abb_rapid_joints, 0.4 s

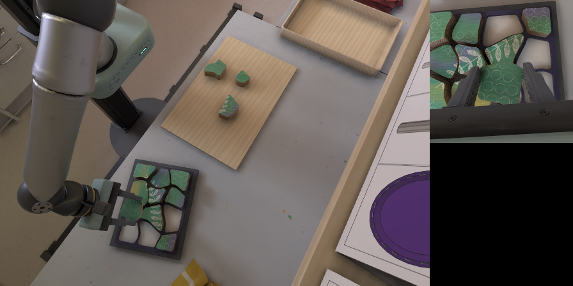R joints 8 50 -55 113 87 69 45, 452 -315 93, 49 21 -84, 38 -92 0, 54. Torso joints 528. Camera 673 -229 758, -20 26 -94, 85 53 -3
MoveAbsJ [8.2,50.5,-55.1,113.3,87.3,68.7,45.4], vmax, fine, tool0;
g_MoveTo 53.8;
Set_torso [527.6];

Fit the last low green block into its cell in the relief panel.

MoveAbsJ [21.7,58.9,-49.6,97.1,84.2,80.0,37.9], vmax, fine, tool0;
g_MoveTo 41.3;
